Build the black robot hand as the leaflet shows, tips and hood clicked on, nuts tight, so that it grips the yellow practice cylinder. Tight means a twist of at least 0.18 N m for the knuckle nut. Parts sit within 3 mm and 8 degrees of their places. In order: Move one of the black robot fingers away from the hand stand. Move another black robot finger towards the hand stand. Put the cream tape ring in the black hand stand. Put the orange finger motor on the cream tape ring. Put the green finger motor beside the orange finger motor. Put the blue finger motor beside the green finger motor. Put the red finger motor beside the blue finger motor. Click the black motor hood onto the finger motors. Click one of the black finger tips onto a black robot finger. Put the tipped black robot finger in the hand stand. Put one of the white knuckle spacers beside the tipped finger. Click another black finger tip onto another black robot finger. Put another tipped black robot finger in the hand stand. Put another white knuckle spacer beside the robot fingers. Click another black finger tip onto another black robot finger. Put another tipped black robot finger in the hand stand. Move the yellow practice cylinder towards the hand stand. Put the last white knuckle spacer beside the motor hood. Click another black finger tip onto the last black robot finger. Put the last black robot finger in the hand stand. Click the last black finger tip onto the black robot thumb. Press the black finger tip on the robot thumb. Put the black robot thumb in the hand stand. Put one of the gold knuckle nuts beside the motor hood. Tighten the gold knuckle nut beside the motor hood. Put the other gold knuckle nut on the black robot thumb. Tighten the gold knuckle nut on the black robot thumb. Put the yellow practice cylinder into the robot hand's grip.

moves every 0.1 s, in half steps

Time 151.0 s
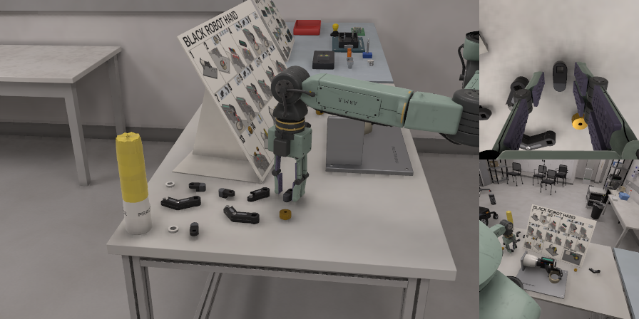C525 R523644518499600500585501447039e608591485

hold
hold
hold
hold
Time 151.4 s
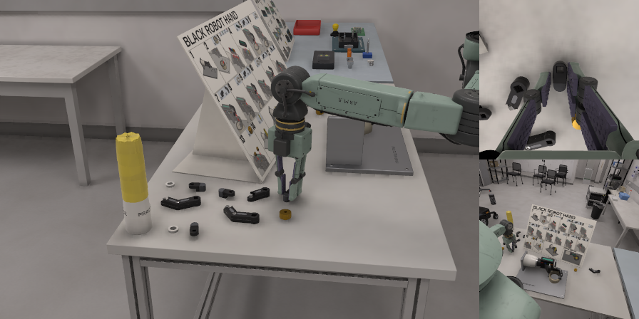C525 R523644518499600500585501447022e608591485

hold
hold
hold
hold
hold
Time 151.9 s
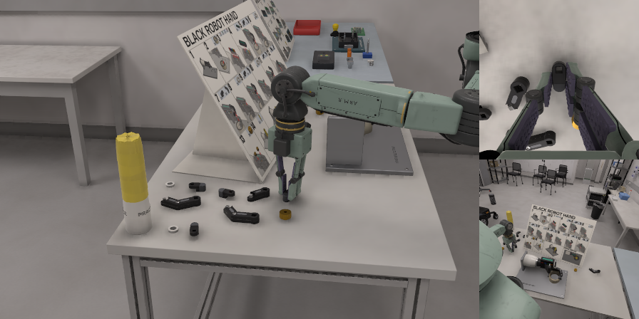C525 R523644518499600500585501447018e608591485

R500490500
R501480503
R502464508
R503454518500502500500
